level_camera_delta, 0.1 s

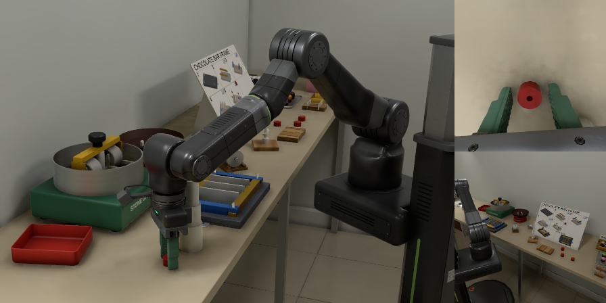R -111 625 1146, 0 100 0, -37 0 93, 41. Base. Camera 639, 0 32 95, 100 -1 0

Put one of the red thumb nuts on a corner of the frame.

R500500500500500500460
